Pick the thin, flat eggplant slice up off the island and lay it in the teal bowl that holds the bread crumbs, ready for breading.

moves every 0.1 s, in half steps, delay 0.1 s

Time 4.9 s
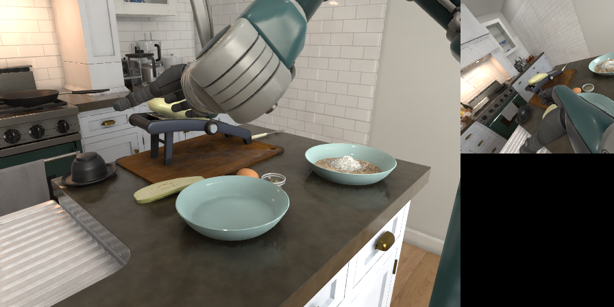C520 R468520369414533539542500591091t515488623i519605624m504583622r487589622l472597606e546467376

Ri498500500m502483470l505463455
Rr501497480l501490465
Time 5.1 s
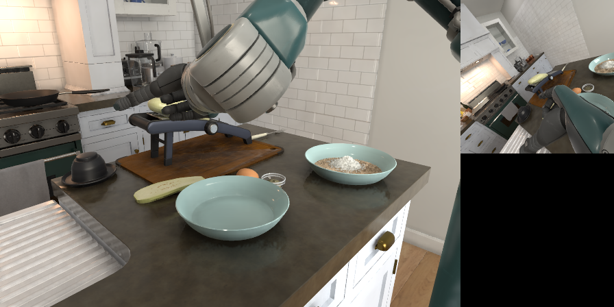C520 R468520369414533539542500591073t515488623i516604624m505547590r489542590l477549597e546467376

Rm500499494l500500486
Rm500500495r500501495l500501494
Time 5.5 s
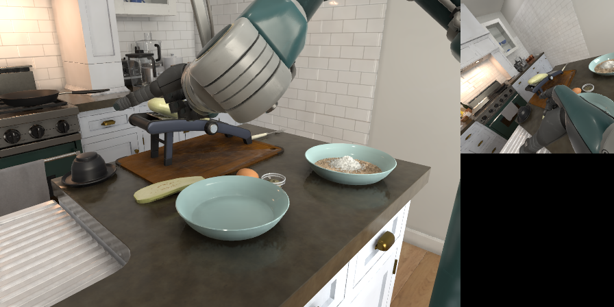C520 R468520369414533539542500591072t515488623i515605624m506543576r490540569l478538562e546467376

R486516503492494491500r500500499e506518519
R475526509485490486500e513532532
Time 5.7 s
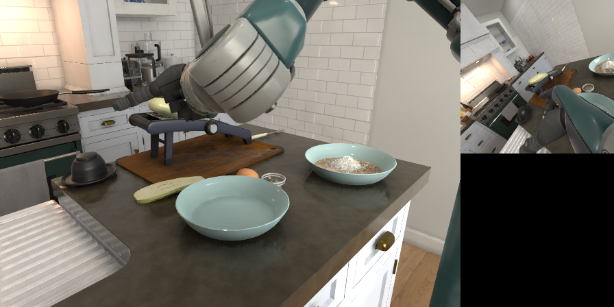C520 R468520369414534539542500591072t515488623i515606624m506543574r490540566l478539560e546467377

R467536514480484481500e519544542
R461542520479478480500e525552548
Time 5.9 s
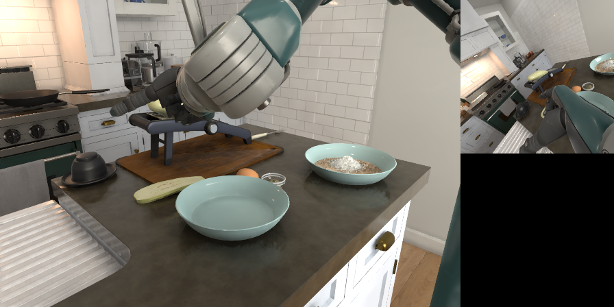C520 R465523370415540535539503592072t515488623i515606624m506543574r490540566l479539560e547470379

R456546525478472478500e530564554
R454548533477468479500e540574558
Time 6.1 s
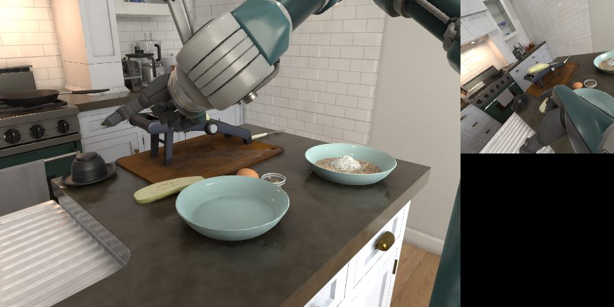C520 R461527372416548526533507594072t515488623i515606624m506543574r490540566l479539560e549475384

R456550543478464481500e546584557
R462548558482462485500e556588554
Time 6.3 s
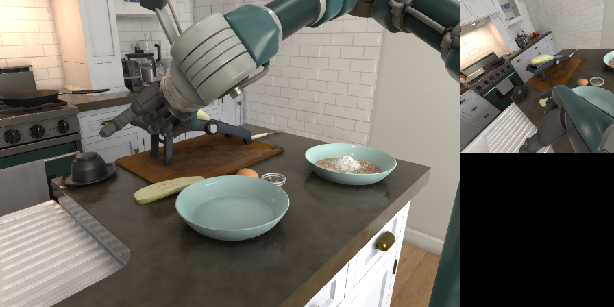C520 R457533375418556513523512596072t515488623i515606624m506543574r490540566l479539560e553482389

R471548571488460491500e561592548
R482546586495460496500e569592541
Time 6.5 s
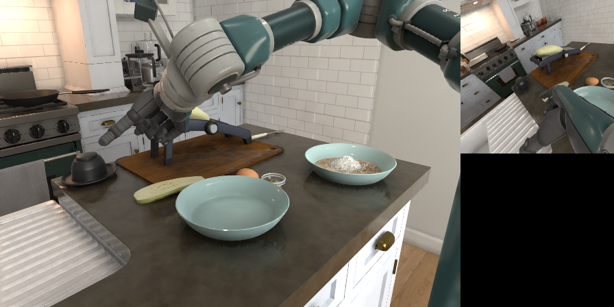C520 R453538381421561499512518598072t515488623i515606624m506543574r490540566l479539560e558490395

R497546600502462499500e574594534
R512546610508466502500e578588525
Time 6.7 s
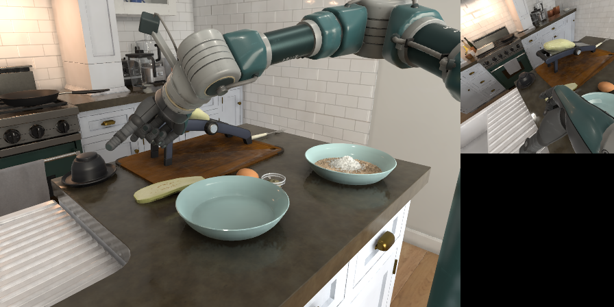C520 R451543389423563486499520598072t515488623i515606624m506543574r490540566l479539560e564499399

R527546618515472506500e578580516
R541546617520476507500e580568508
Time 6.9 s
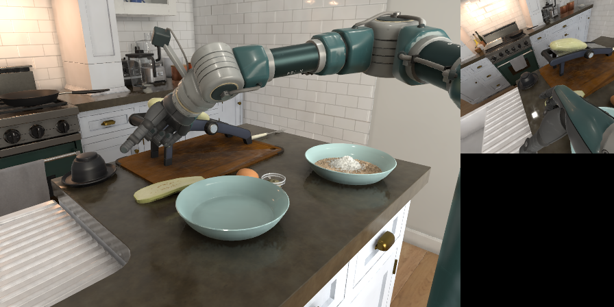C520 R452547400426563479487518598072t515488623i515606624m506543574r490540566l479539560e571508402

R551544611522480506500e573558503
R556540599523486503500e563546497
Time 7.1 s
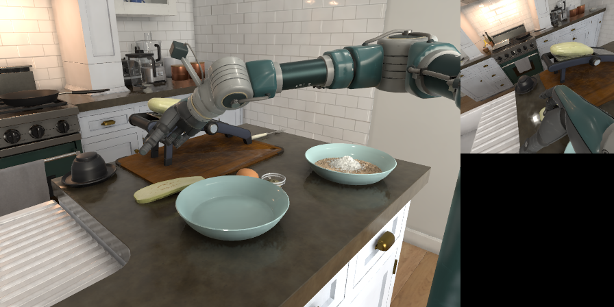C520 R456552412426563477478511597072t515488623i515606624m506543574r490540566l479539560e579514403

R554534584524490502500e554536495
R547528567522492502500e543528494
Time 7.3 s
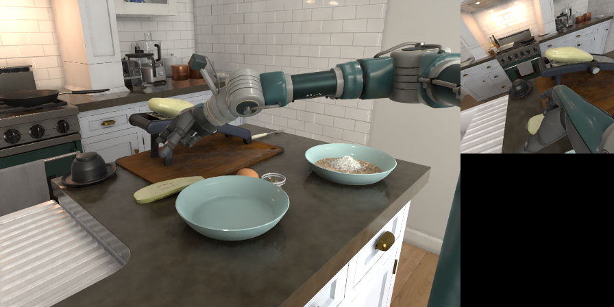C520 R462557423427564477473503596072t515488623i515606624m506543574r490540566l479539560e586519402

R536520548516496500500e529520495
R523510528509498500500e519512496
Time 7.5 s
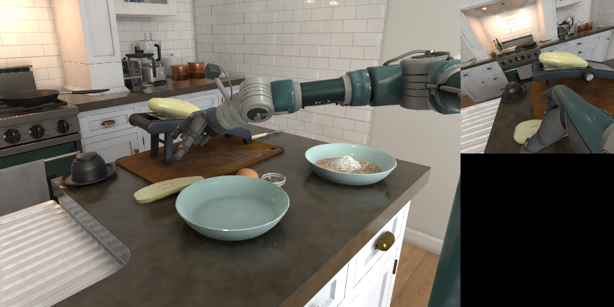C520 R467560431427566480470495595072t515488623i515606624m506543574r490540566l479539560e590522402

R509504508504500500500
R502500499
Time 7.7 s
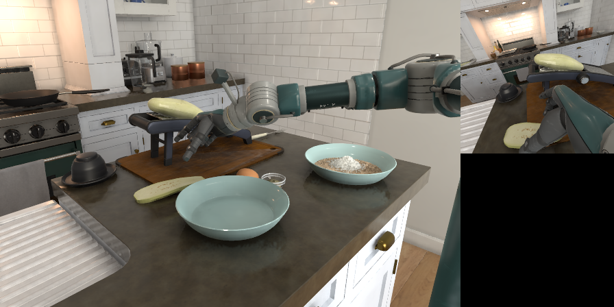C520 R470561434428567482469492595072t515488623i515606624m506543574r490540566l479539560e592523401

hold
R500498496
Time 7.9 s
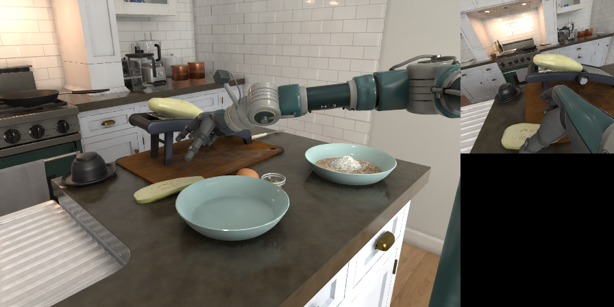C520 R470562435428567483469491595072t515488623i515606624m506543574r490540566l479539560e593524401

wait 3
R501496493
hold
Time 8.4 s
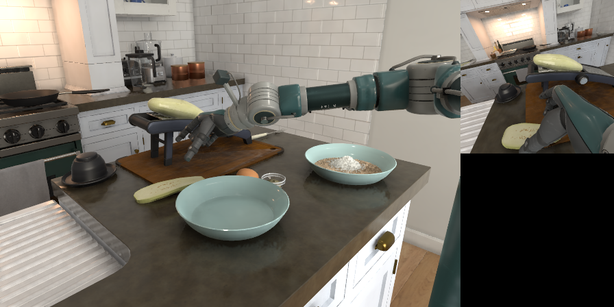C520 R470562435428567483469491595072t515488623i515606624m506543574r490540566l479539560e593524401

hold
hold
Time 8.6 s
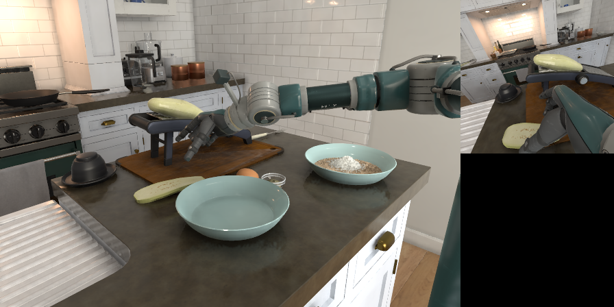C520 R470561434428567483469491595072t515488623i515606624m506543574r490540566l479539560e593524401

R493510492503496496500t500502501i500498501
R487520489503492494500t500507502i500493502
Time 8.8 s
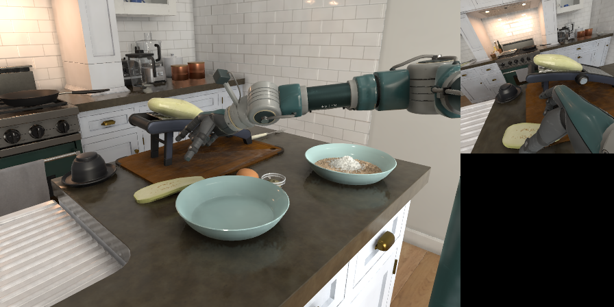C520 R470561434428567483469491595072t515488623i515605624m506543574r490540566l479539560e593524401

R480526486506488490500t500512501i500488501
R481526487507486487500t500509501i500492501
